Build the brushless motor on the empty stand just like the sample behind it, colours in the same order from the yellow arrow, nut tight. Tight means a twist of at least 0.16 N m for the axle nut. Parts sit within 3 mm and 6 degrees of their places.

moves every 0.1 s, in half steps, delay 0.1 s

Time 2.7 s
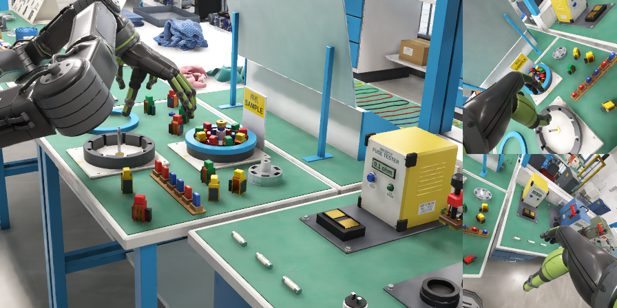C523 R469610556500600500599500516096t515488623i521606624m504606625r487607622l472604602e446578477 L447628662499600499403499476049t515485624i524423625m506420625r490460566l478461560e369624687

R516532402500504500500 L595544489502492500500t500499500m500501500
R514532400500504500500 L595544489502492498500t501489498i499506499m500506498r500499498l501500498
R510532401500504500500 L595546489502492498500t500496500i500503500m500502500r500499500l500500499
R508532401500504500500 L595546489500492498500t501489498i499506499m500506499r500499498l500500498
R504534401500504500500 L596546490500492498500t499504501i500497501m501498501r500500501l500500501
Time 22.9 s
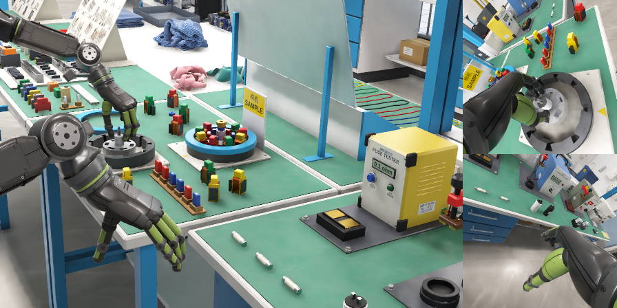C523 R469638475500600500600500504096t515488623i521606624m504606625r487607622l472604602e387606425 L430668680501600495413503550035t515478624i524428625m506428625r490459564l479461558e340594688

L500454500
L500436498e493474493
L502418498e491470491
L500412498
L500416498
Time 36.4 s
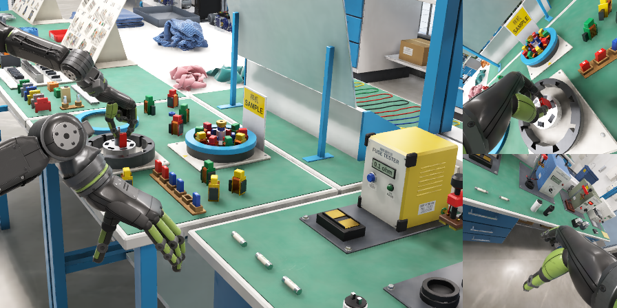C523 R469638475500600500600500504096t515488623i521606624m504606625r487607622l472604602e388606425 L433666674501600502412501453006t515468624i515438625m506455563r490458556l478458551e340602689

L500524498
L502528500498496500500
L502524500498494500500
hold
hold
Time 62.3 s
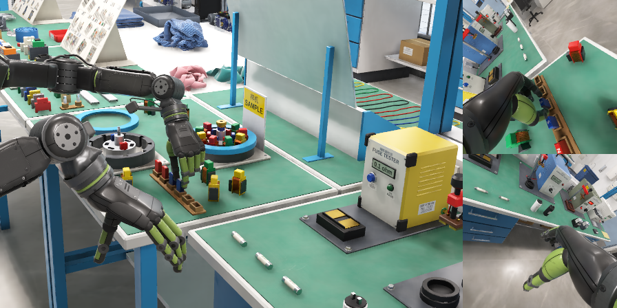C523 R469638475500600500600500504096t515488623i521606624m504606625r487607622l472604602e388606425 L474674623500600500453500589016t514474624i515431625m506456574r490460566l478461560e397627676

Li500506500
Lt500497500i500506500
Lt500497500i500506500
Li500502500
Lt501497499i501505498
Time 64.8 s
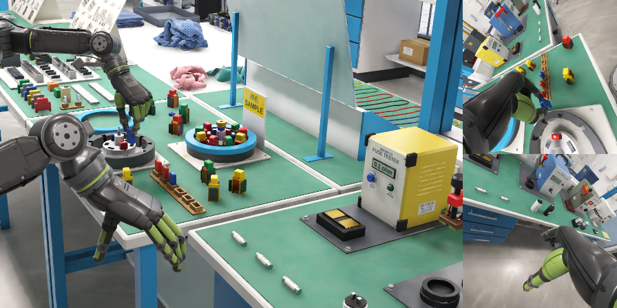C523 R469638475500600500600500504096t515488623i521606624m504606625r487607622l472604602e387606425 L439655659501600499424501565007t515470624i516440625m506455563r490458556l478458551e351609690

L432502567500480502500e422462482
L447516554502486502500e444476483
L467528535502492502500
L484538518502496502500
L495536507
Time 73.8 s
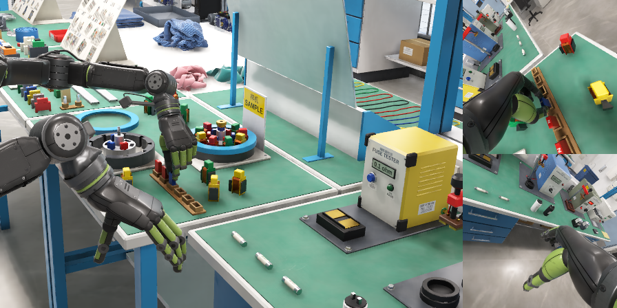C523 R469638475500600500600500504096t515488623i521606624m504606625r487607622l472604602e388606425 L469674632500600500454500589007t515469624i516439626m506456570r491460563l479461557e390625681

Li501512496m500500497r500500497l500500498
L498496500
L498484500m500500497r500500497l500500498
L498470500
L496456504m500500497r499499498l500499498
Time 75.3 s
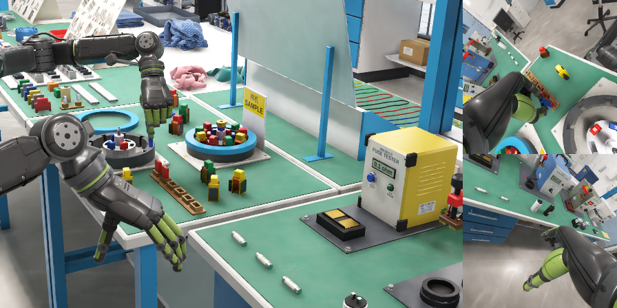C523 R469638475500600500600500504096t515488623i521606624m504606625r487607622l472604602e387606425 L452657659500600499480501598007t515469624i515439626m507455563r490458556l478458551e377617687

L443496578500526502500
L454508565502522502500
L465520550502516502500
L479532530
L491538513500504500500
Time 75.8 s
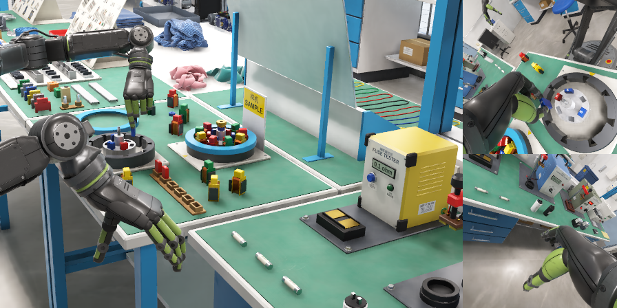C523 R469638475500600500600500504096t515488623i521606624m504606625r487607622l472604602e387606425 L439658678501600499502501600007t515469624i515439626m507455563r490458556l478458551e371616689

L496526502
hold
hold
hold
hold
hold
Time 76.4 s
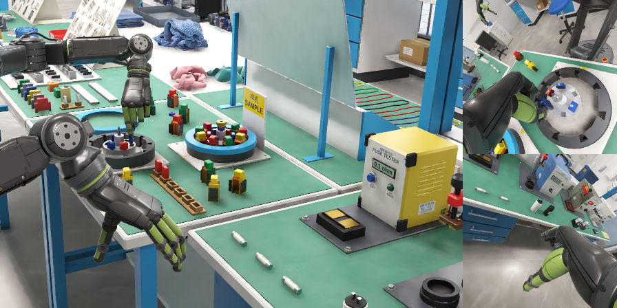C523 R469638475500600500600500504096t515488623i521606624m504606625r487607622l472604602e387606425 L438664680501600499504501600007t515469624i515439626m507455563r490458556l478458551e371617688

L500498498
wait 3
L500502500500500502500
L502506500
L502510500
L500514500
L498520500
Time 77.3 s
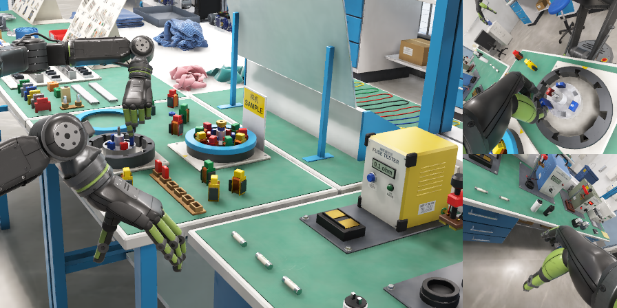C523 R469638475500600500600500504096t515488623i521606624m504606625r487607622l472604602e387606425 L439665680500600499504501600007t515469624i515439626m507455563r490458556l478458551e372618688

L498522500
L498520500
L500514500
L500508500
L498502498
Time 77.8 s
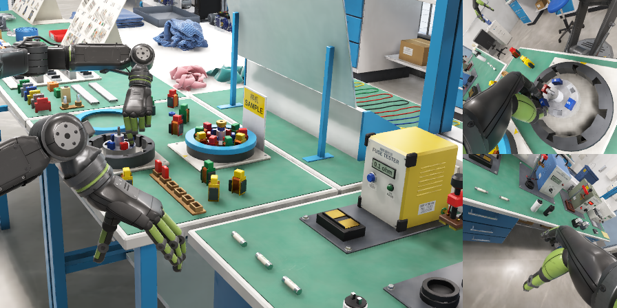C523 R469638475500600500600500504096t515488623i521606624m504606625r487607622l472604602e387606425 L439671680500600499504501600007t515469624i515439626m507455563r490458556l478458551e372619688

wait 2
Lt501491498i501508498r500499500
Lt500497499i500503499
Lt500501500i500499500r500501500
Lt500503500i500497500r500501500
Lt500505500i500495500
Lt500505500i500493500m500502503r500500503l500500503
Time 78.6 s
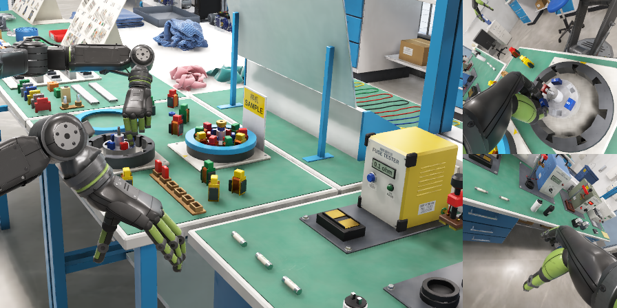C523 R469638475500600500600500504096t515488623i521606624m504606625r487607622l472604602e387606425 L439671680500600499504501600010t515471624i515438626m507455563r490458556l478458551e372619688

Lt500502500i500495500m500501503r500501504l500501503
Li500498500m500501507r500501508l501502506
Lm500500506l500501504
L500494502m500500506l500500503
L500490504m499499503r500500502l500500502
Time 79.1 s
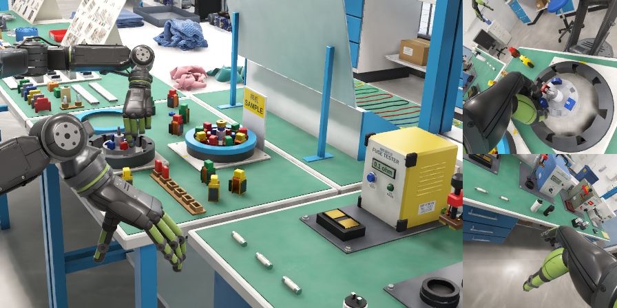C523 R469638475500600500600500504096t515488623i521606624m504606625r487607622l472604602e387606425 L439671680500600499504501600016t515475624i515432626m507456569r490460563l479460556e372619688

L498484502m499500502e498488502
L498478500m500500502r500500501
L502468496500498500500l500500501
L507462489500494500500m500500502
L518466474500486500500l500501501
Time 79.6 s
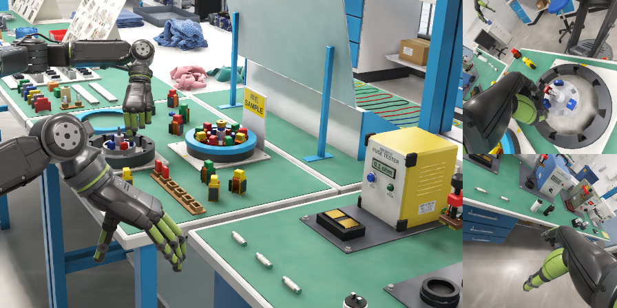C523 R469638475500600500600500504096t515488623i521606624m504606625r487607622l472604602e388606425 L439667680500600499503501600016t515475624i516432626m506456573r490460566l478460558e372617688

L528476459500480500500
L537490446500474500500
L542500440500470500500
L544506437500468500500
L546508437500466498500
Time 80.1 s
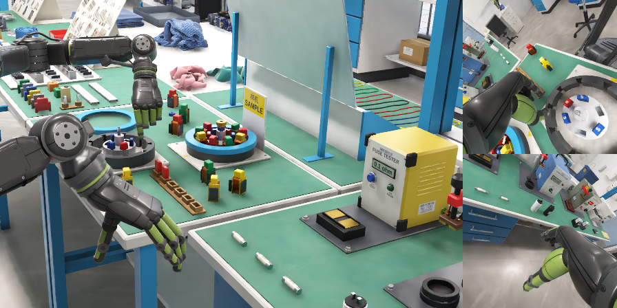C523 R469638475500600500600500504096t515488623i521606624m504606625r487607622l472604602e388606425 L448662667499600500480500598015t515475624i516432626m506456574r490460566l478461559e373618688

L544510439500468498500
L540514442500470498500
L532522455500476498500e512504497
L519526470500484498500
L509516487
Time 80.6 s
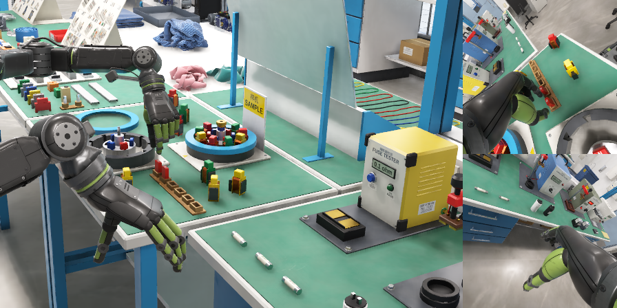C523 R469638475500600500600500504096t515488623i521606624m504606625r487607622l472604602e388606425 L458666653499600500457500590015t515474624i516432626m506456574r490460566l478461559e376620687

hold
L498498502500500500500
hold
L498500500
L498510500
L498520500
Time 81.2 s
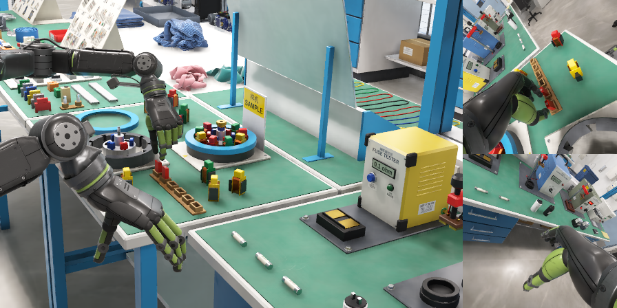C523 R469638475500600500600500504096t515488623i521606624m504606625r487607622l472604602e388606425 L459668651500600500454500589015t515475624i516432626m506456574r490460566l478461559e377620687

L498526502
L498524502
L498514500
hold
hold
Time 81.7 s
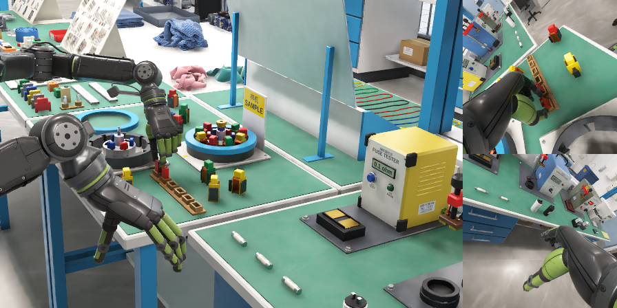C523 R469638475500600500600500504096t515488623i521606624m504606625r487607622l472604602e388606425 L459674651500600499454500589015t515474624i516432626m506456574r490460566l478461559e377622686

hold
Lt500495500i500506500
L500498500
Li500506500
Lt500496500i500506500
Lt500500499i500502500
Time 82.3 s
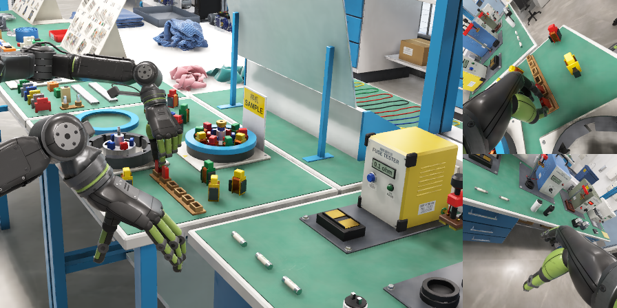C523 R469638475500600500600500504096t515488623i521606624m504606625r487607622l472604602e388606425 L459674651500600500454500589009t515470624i516437626m506456574r490460566l478461559e377622686

Lt500496499i500506498m500500499
Lt501491497i502510496m500500497r500500497l501499498
Lt501488497i502511496
Lm500500497l501499497
Lt501488497m500500497r500500497
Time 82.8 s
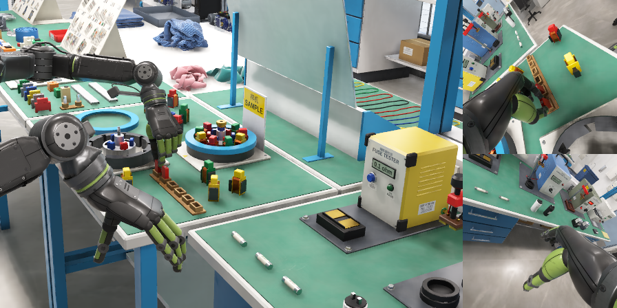C523 R469638475500600500600500504096t515488623i521606624m504606625r487607622l472604602e388606425 L459674651500600500454500589007t515470624i516440625m506456572r490460563l479460558e377622686

Lm500500497l500500498
Lm500500497r500500497l500500498
hold
L498490500m500500497r500500497l500499498
L498478500
L496462502
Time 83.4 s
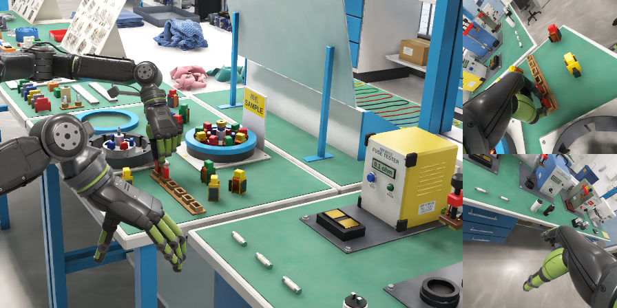C523 R469638475500600500600500504096t515488623i521606624m504606625r487607622l472604602e388606425 L459674651500600500454500589007t515470624i516440625m506456568r491460559l479460554e377622686

L493450507500498500500m500500497r499499498l500499498
L478446526500488500500
L461448552500476500500
L445454574500468500500m500499498r500499499l500500499
L438460585500466500500
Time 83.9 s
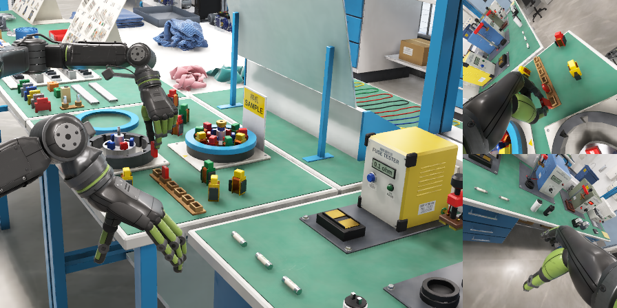C523 R469638475500600500600500504096t515488623i521606624m504606625r487607622l472604602e388606425 L455662657500600500446500584007t515470624i516439625m506456564r490459557l478458552e370617689

L436470587498464500500
L434476589498462500500
L438490583500464500500
L447510572500468500500
L463532550500478500500
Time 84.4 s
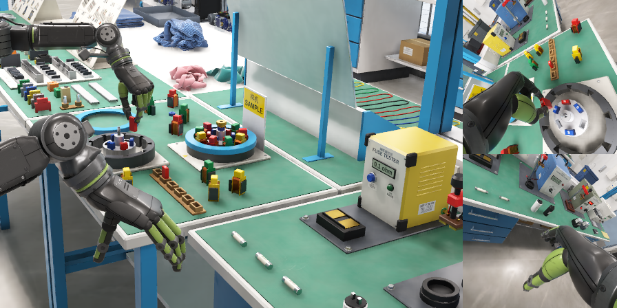C523 R469638475500600500600500504096t515488623i521606624m504606625r487607622l472604602e388606425 L439655681500600499421501561007t515470624i516439625m506455562r490458556l478458551e347607690

L482546526500488500500
L495540509
L500520502
L500504500502500500500
hold
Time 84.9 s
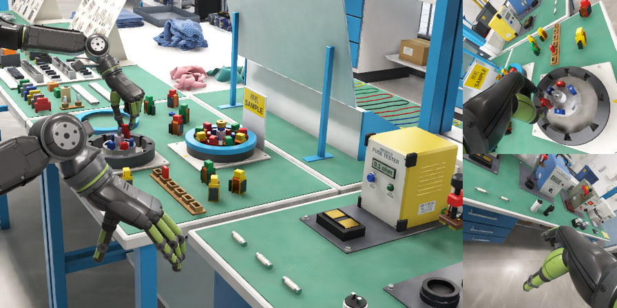C523 R469638475500600500600500504096t515488623i521606624m504606625r487607622l472604602e388606425 L434664688500600498415501552007t515470624i516439625m506455562r490458556l478458551e342604689

hold
L504496496
L508498495502500502500
L508502495
L504506498
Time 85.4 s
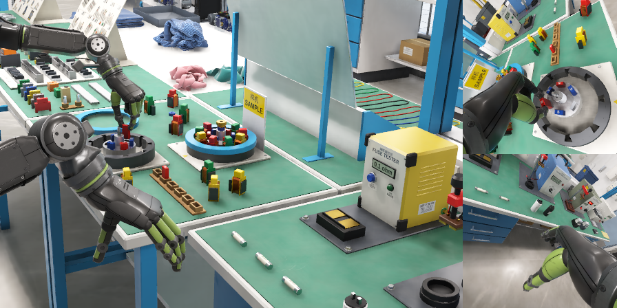C523 R469638475500600500600500504096t515488623i521606624m504606625r487607622l472604602e388606425 L434664687500600500415500552007t515470624i516439625m506455562r490458556l478458551e343605689

L500512500
L498516500
L500520500
L500522500
L500520498
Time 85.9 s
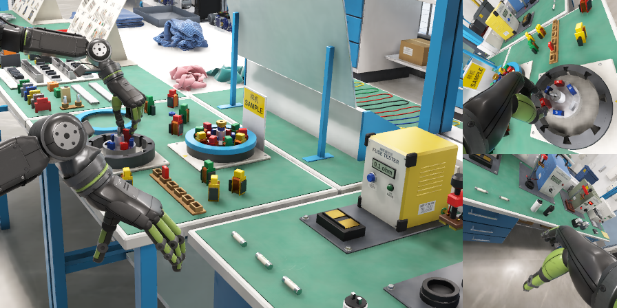C523 R469638475500600500600500504096t515488623i521606624m504606625r487607622l472604602e388606425 L435668687499600500415500552007t515470624i516439625m506455562r490458556l478458551e344605689

L500514498500498500500
L500508500
hold
hold
Lt502491498i501507498r500499500
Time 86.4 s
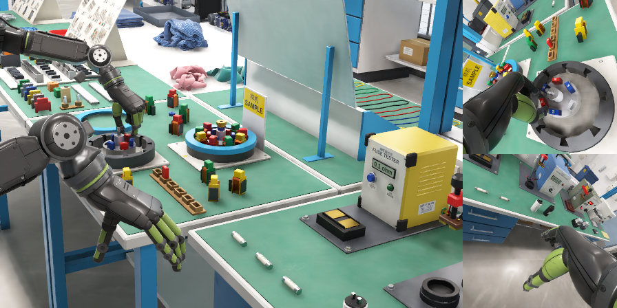C523 R469638475500600500600500504096t515488623i521606624m504606625r487607622l472604602e388606425 L435671687499600500414500551007t515469624i516439625m506455562r490458556l478458551e344606690

Lt500497499i500503499
Lt500501500i500499500r500501500
Lt500504500i500497500r500501500
Lt500504500i500496500
hold
L500498498t500501500i500497500m500500502r500500502l500501501
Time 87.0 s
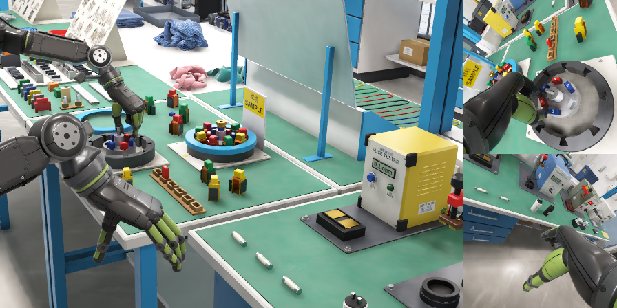C523 R469638475500600500600500504096t515488623i521606624m504606625r487607622l472604602e388606425 L435672687499600500414500551013t515473624i516436625m506455562r490459556l478458551e344606690

Lm500502507r500500504l500500503
Li499498500m500502508r500501503l500501503
L498494500m500502508r500501506l501502506
L498492502t500501500m500501504
L498486500m500500502r500500504l500500503
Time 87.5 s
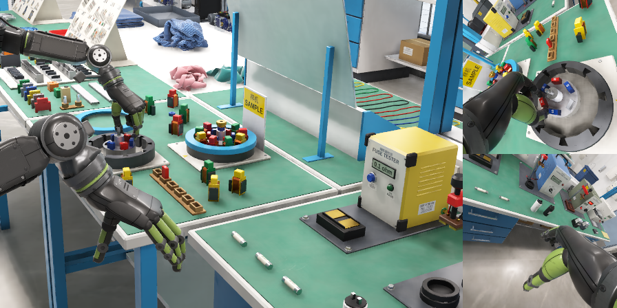C523 R469638475500600500600500504096t515488623i521606624m504606625r487607622l472604602e388606425 L435671687499600500414500551014t515474624i515432625m506457571r490460562l478461556e344606689

L500478500m500499502r500500502l500500502
L502464496r500500502
L507456489500504500500
L519458470500512500500m500499501
L535468448500518500500
